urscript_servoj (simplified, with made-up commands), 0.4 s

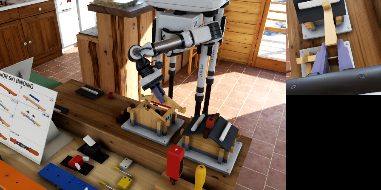R joints -59 119 92 107 95 104 -133, 730 164 179, 10 64 -76, 100 -5 8, 16. Torso joints 576. Base. Camera 1568 524 750, -75 -41 -52, -48 88 0
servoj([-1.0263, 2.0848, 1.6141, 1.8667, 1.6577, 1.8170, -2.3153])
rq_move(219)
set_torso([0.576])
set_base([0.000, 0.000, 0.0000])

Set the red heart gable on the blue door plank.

servoj([-1.0387, 2.0856, 1.5842, 2.1171, 1.5324, 1.8771, -2.5357])
rq_move(255)
